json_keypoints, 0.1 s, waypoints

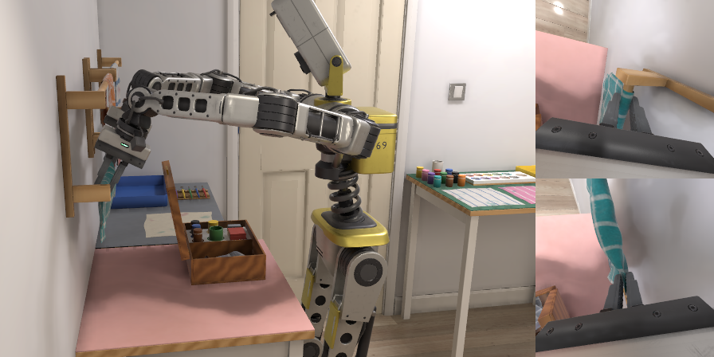R 636 43 385, 46 16 -87, 88 -1 47, 8. L 645 232 366, 46 -2 -89, 89 0 46, 18. Base. Camera 572 1535 716, -22 -94 -25, -98 22 2
{"right": {"points": [580.6, 23.6, 489.5, 623.8, 42.8, 378.3, 648.5, 42.5, 391.3]}, "left": {"points": [589.3, 234.9, 472.4, 661.8, 232.3, 375.0, 628.1, 232.5, 357.3]}, "base": [0.0, 0.0, 0.000]}

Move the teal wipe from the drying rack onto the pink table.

{"right": {"points": [579.5, 24.3, 489.8, 626.7, 42.7, 380.5, 644.5, 42.6, 390.1]}, "left": {"points": [585.8, 234.9, 481.6, 651.8, 232.8, 380.9, 634.2, 232.9, 371.4]}, "base": [0.5, 0.0, 0.000]}
